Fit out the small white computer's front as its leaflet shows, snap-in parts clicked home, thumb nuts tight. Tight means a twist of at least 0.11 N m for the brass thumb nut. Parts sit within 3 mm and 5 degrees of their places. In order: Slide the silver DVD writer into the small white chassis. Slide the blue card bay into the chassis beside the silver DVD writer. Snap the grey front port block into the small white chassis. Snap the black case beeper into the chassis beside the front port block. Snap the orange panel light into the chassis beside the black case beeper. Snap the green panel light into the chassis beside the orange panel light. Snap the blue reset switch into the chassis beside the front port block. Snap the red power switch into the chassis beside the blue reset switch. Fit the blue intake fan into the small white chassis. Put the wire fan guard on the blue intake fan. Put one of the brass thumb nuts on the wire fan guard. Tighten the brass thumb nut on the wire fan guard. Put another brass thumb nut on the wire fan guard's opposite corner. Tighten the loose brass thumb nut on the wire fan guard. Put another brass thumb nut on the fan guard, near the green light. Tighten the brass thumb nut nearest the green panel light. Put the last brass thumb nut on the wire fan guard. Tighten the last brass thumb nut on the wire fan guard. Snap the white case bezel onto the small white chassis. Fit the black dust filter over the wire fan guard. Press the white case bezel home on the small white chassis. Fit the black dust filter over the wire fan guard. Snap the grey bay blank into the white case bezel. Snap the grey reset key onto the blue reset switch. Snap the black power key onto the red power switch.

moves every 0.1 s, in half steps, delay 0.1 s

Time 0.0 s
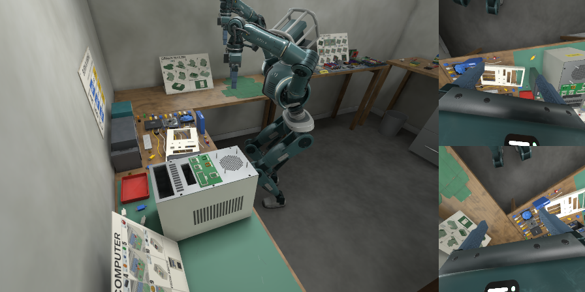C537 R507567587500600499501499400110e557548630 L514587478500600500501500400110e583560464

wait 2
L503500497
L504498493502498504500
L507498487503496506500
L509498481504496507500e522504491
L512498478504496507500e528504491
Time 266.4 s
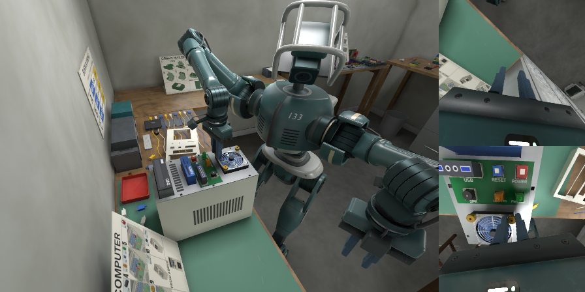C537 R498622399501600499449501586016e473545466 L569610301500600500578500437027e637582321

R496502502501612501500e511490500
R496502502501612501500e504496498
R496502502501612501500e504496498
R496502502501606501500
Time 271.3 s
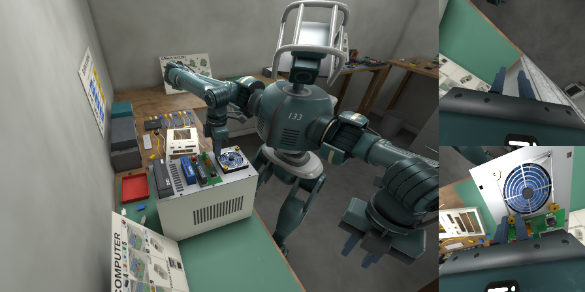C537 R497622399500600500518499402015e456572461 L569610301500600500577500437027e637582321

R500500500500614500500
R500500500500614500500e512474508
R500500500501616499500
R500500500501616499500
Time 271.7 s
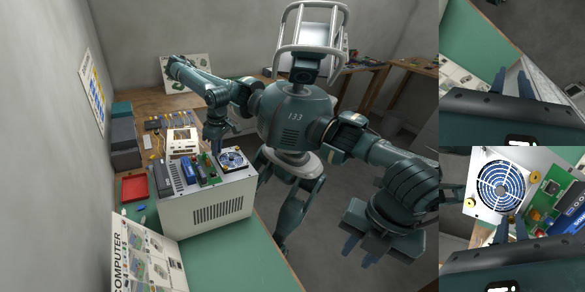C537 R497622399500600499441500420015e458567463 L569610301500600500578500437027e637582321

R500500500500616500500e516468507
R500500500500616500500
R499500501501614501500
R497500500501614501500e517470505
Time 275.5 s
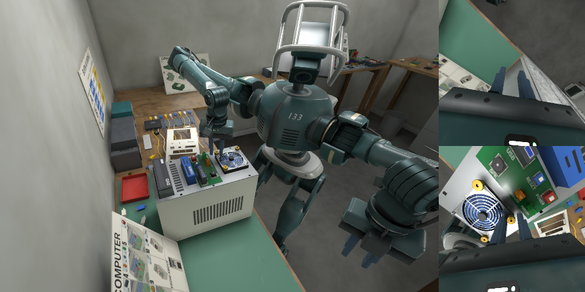C537 R497622399500600500400500499023e461560464 L569610301500600500578500437027e637582321

R501500499500386500500e487526493
R500500500500384500500
R500500500500384500500
R500500500500384500500e489524495
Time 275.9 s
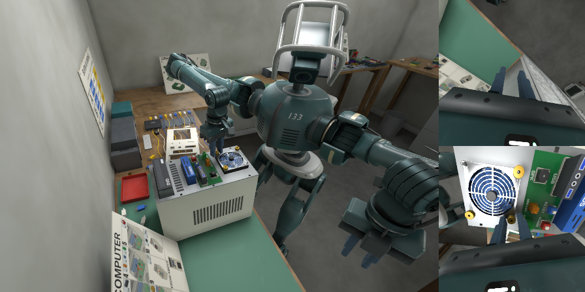C537 R497622399500600500433500426023e458566463 L569610301500600500577500437027e637582321

R500500500500384500500
R501500501500384500500
R500502500500386500500e493524493
R499500499500384500500
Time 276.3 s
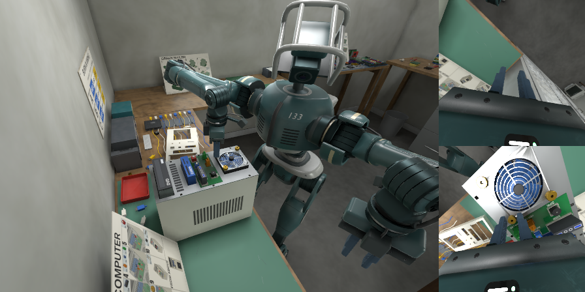C537 R497622399500600499509499400023e456572461 L569610301500600500578500437027e637582321

R500500500500384500500
R500500500500384500500e494522492
R500500500500400500488
R500500500500476500500
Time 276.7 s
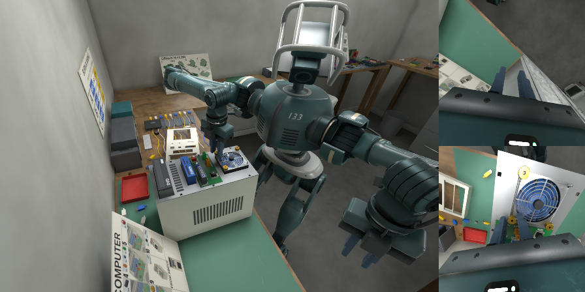C537 R497622399500600499580499439023e455577460 L569610301500600500578500437027e637582321

R500500500500562500500
R500500500501608501500e507474507
R500500500501616501500
R500500500500618500494
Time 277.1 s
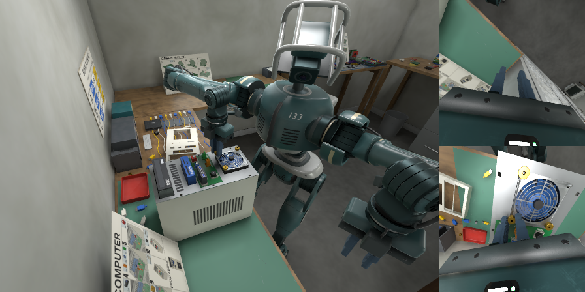C537 R497622399500600499565499424016e455575460 L569610301500600500578500437027e637582321

R500500500500618500500e507474510
R500500500500616500500
R500500500500616500500e510472510
R500502500500616500500
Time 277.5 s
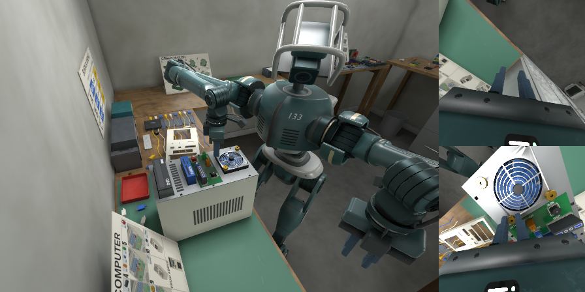C537 R497622399500600500488500401016e457570462 L569610301500600500578500437027e637582321

R500502500500616500500
R500502500500616500500e512470508
R499502501500618500500
R499502501500616500500
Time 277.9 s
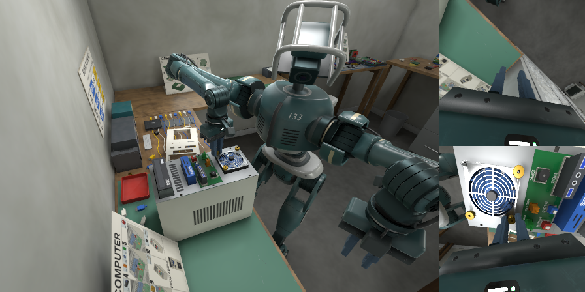C537 R497622399500600499418500442016e459565463 L569610301500600500577500437027e637582321

R499502501501616499500e517470508
R499502501501616499500
R499502501501618501500
R497502500501618501500
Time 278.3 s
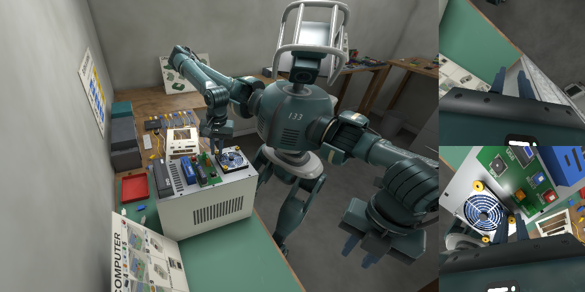C537 R497622399501600499402501521016e462558465 L569610301500600500578500437027e637582321

R497502500501616501500e524466503
R497502500500616500500
R497502500500616500500
R497502500501618501500e531462502
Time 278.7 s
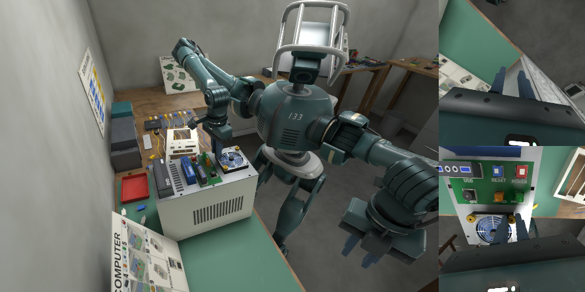C537 R497622399501600499450501587016e467552466 L569610301500600500577500437027e637582321

R496502502501618501500
R496502502501616501500
R496502502501616501500
R496502502501618501500e545460498
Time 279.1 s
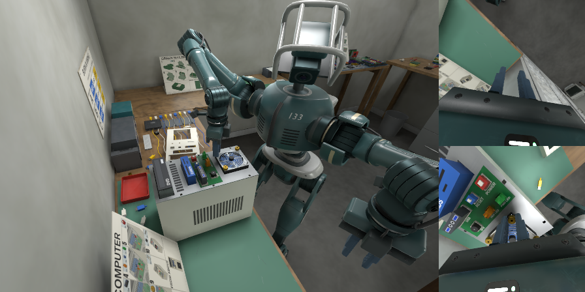C537 R497622399501600499531501595016e473545466 L569610301500600500578500437027e637582321

R496502502501610501500
R496502502501570501500
hold
hold
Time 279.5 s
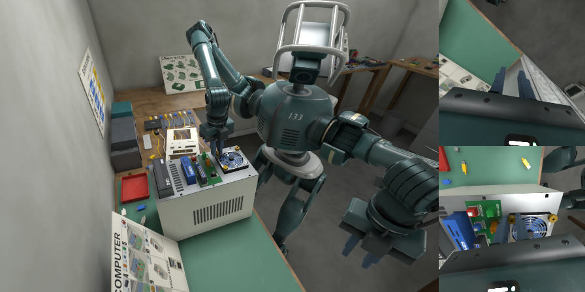C537 R498622399500600499586500551016e481538466 L569610301500600500578500437027e637582321

hold
R499500501500500500500
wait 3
R500500500500500500500
hold
hold
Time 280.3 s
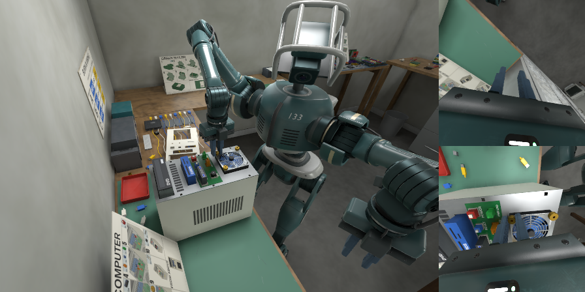C537 R498622399501600499587500549016e481538466 L569610301500600500577500437027e637582321

hold
R499500501501454501510
R496500502501410501507
R496500502500392500500
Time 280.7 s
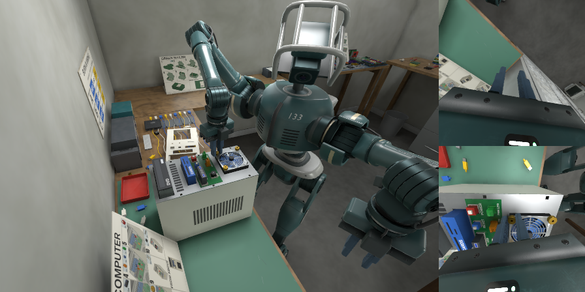C537 R497622399500600499575500566021e480539466 L569610301500600500577500437027e637582321

R500500500500392500500
R503500500500392500500
R501502499500392500500
R500502500499392499500e473530499
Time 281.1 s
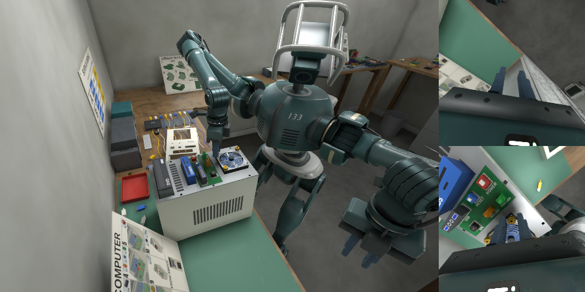C537 R497622399500600499508501600023e472546466 L569610301500600500577500437027e637582321

R500500500500392500500
R500500500500392500500
R500500500500392500500
R500500500500392500500
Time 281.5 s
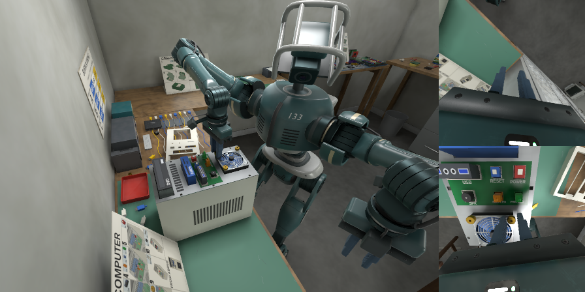C537 R497622399501600500436501577023e466553466 L569610301500600500578500437027e637582321

R500500500500390500500e483526495
R501500499500392500500
R501500499499392499500
R500500500499392499500
